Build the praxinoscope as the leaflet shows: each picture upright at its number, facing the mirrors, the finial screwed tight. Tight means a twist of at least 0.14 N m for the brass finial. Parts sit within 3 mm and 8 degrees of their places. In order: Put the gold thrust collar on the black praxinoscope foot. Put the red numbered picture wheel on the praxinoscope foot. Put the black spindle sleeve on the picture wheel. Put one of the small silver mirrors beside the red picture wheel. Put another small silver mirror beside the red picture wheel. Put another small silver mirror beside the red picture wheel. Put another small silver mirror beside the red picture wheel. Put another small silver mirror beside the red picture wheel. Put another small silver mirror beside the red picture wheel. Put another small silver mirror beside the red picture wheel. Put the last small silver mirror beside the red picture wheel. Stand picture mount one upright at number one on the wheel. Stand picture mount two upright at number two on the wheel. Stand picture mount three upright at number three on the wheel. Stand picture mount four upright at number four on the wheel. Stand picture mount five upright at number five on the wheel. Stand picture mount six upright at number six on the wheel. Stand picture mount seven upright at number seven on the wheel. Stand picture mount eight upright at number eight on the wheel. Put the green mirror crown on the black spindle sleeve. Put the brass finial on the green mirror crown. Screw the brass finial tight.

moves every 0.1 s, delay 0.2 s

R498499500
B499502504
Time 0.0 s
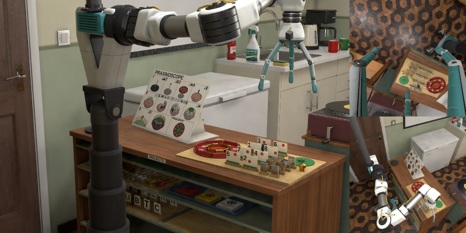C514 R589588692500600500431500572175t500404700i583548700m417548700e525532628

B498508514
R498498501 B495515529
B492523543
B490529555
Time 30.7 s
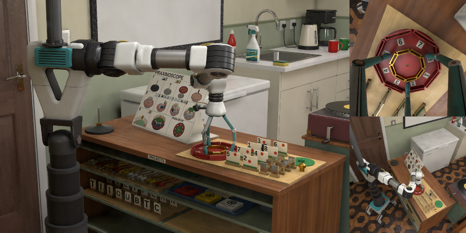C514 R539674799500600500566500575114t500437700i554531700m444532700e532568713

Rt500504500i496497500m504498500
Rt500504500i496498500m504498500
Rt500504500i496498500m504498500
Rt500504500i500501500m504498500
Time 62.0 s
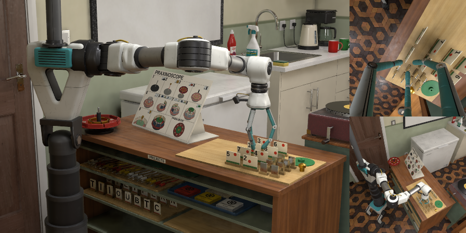C514 R574654741499600501564500577033t500477699i519512699m480512700e510560678

R503510495
R500505498
R499502500
hold
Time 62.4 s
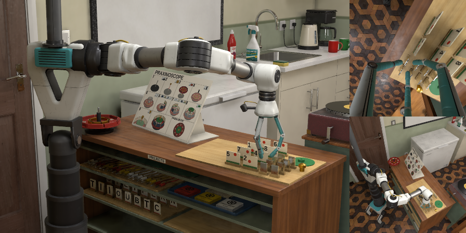C514 R579660734500600500565500576033t500477699i519512699m480512700e510560678

hold
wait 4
R499498502
hold
hold
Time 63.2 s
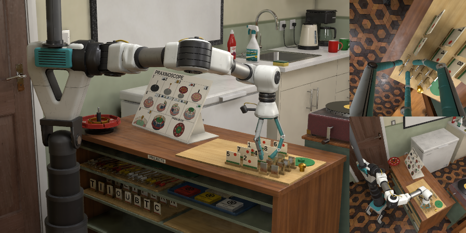C514 R579660734500600500565500576033t500477699i519512699m480512700e510560678

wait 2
R498503500t500505500i497498500m504497500
R498507500
R498511500t500505500i497498500m504498500
R498512500t500504500i497498501m504498500
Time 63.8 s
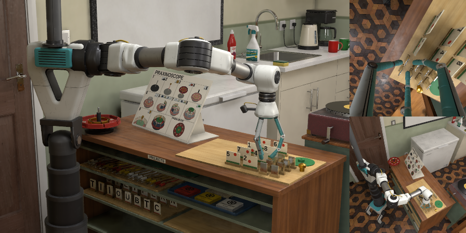C514 R579660735500600500565500576031t500478699i519511699m481511700e510560678

R498513500t500501500i501500500m501500500
R498512501t500507498i492495497m509495497
R499510501t500501500i498499500m501500500
R499508501t500504499i494497499m506497498
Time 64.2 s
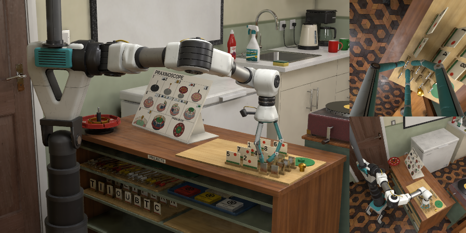C514 R579664735500600500565500576021t500484699i515509700m486508700e511560679

R499506500t500497501i502501501m496502501
Ri502501501
hold
R499500500m499501501
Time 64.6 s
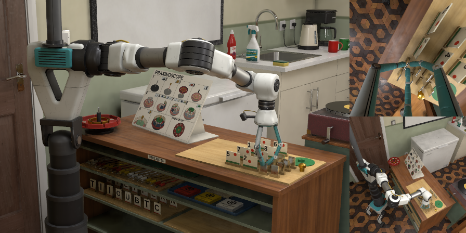C514 R579668735500600500565500576011t500487699i511506698m491506698e512561680

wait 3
R498499500t500502500i498499500m502498500
R498499499t500504500i496498500m504497500
Rt500505500m504497500
R498497499t500505500i496498500m505498500
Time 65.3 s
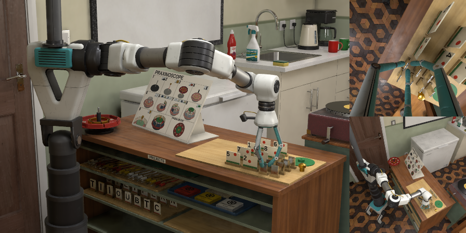C514 R579668735500600500565500576017t500485699i513507699m487508700e512561680

R498492500t500505500i496497500m505498500e500504499
R498484500t500499500i496497500m505497500
R499470500t500499500i495497500m500499500
R499456501t500506498i496497498m504496498
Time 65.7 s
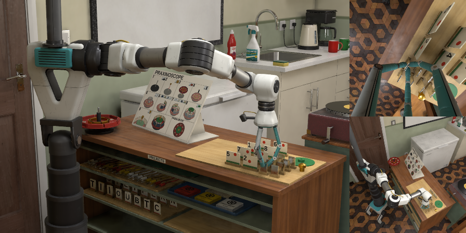C514 R579668734500600500565500576006t500490700i508505700m493505700e511561679

R496440505500498500500t500512496i490494495m510494495
R491432512500494500500t500515495i486491493m516491492e495494496
R478442529500485501500t500513495
R467459546500475501500i487491493m515490493
